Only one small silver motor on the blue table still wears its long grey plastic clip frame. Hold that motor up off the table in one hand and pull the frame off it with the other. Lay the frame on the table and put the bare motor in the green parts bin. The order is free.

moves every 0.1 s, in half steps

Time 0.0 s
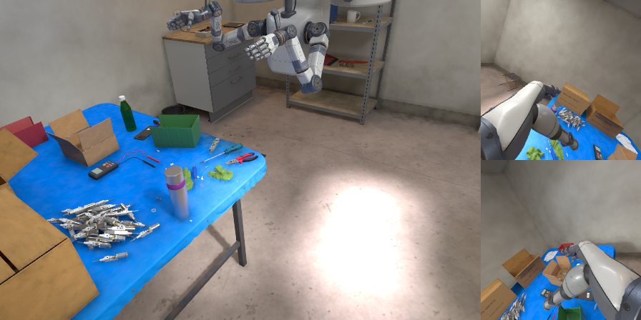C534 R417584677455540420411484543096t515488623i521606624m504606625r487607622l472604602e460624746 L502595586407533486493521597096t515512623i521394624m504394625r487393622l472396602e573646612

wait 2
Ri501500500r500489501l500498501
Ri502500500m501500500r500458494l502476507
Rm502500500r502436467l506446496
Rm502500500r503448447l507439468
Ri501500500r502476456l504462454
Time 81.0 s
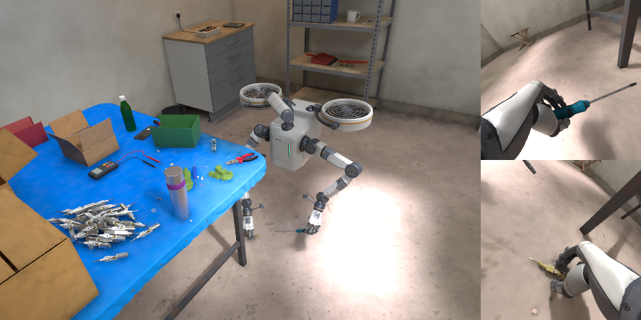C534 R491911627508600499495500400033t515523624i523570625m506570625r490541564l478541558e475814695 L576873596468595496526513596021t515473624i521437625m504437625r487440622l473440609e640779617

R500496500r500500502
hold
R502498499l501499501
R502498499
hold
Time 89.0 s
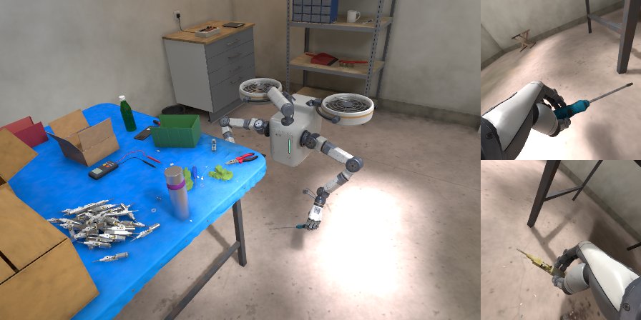C534 R465842667507600497456500410014t515531624i524561625m506561625r490542556l478542551e457760747 L576862596468595496526513596021t516473624i521437625m504437625r487442621l473440609e641770617

R500450500e502456503 L500448500e503450500
R500452500e501456502 L500452500t502476492r501502499e503452500
R500456500e500456500 L500456500e500456500
R500456500e500456500 L500456500e500456500
R500458500e500458500 L500458500e500458500
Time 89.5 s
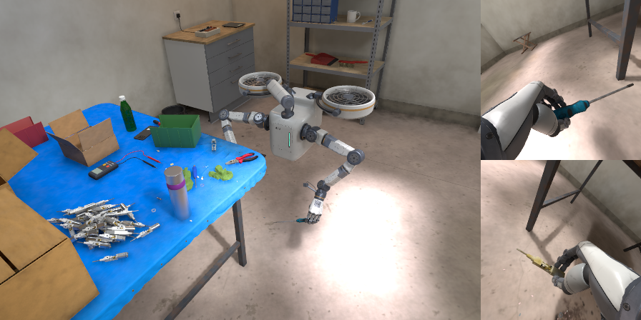C534 R465829667507600497456500410014t515531624i524561625m506561625r490542556l478542551e457748748 L576849596468595496526513596021t516473624i521437625m504437625r488441621l473440609e641757617

R500458500e500458500 L500458500e500458500
R500458500e500458500 L500458500e500458500
R500458500e500458500 L500458500e500458500
R500460500e500460500 L500460500e500460500
R500462500e499460498 L500462500e500460500
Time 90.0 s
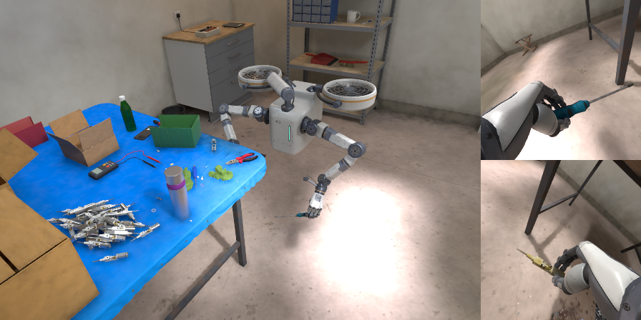C534 R465818667507600497456500410014t515531624i524561625m506561625r490542556l478542551e457736748 L576838596468595496526513596021t516473624i521437625m504437625r488441621l473440609e641746617

R500458500e500458500 L500458500e500458500
R499458498e500458500 L500458500e500458500
R500456500e500458500 L500456500e500456500
R500458500e500458500 L500458500e500458500
R500462500e500460500 L500460500e500460500
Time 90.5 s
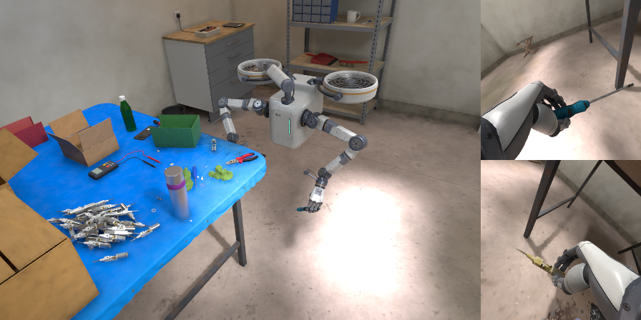C534 R464807667507600497456500410014t515531624i524561625m506561625r490542556l478542551e457725748 L576827596468595496526513596021t516473624i521437625m504437625r488441621l473440609e641734617

R500458500e500458500 L500456500e500458500
R500456500e500458500 L500456500e500456500
R500460500e500458500 L500460500e500458500
R500460500e500458500 L500458500e500458500
R500456500e500456500 L500456500e500456500
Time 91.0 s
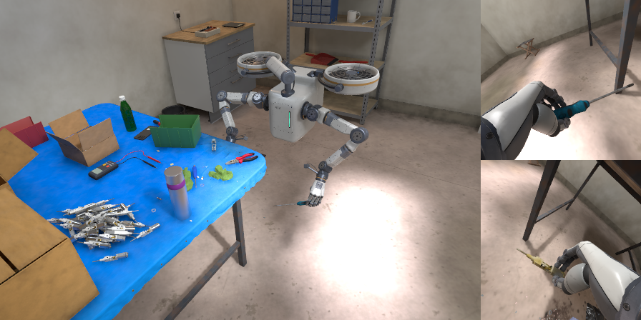C534 R464795667507600497456500410014t515531624i524561625m506561625r490542556l478542551e457713748 L576815596468595496526513596021t516473624i521437625m504437625r488441621l473440609e641723617

R500456500e500456500 L500456500e500458500
R500456500e500456500 L500456500e500456500
R500456500e501456502 L500454500t502476492r500501499e500456500
R500458500e500458500 L500458500e500458500
R500458500e500458500 L500460500e500458500
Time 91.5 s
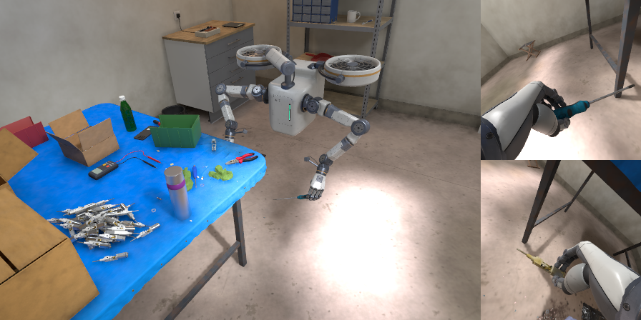C534 R465783667507600497456500410014t515531624i524561625m506561625r490542556l478542551e457702748 L576803596468595496526513596021t515473624i521437625m504437625r488441621l473440609e641711617

R500458500e500458500 L500458500e500458500
R500460500e500458500 L500458500e500458500
R500456500e500456500 L500456500e500456500
R500454500e500454500 L500456500e500456500
R500456500e500456500 L500456500e500456500
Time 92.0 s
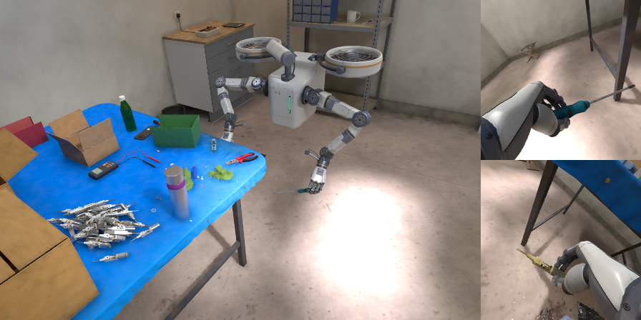C534 R464771667507600497456500410014t515531624i524561625m506561625r490542556l478542551e457690748 L576791596468595496526513596021t515473624i521437625m504437625r488440621l473440609e641699617

R500458500e500458500 L500456500e500456500
R500456500e500456500 L500454500e500456500
R500456500e500456500 L500456500e500456500
R500456500e500456500 L500456500e500456500
R501460502e499458498 L500460500e500458500
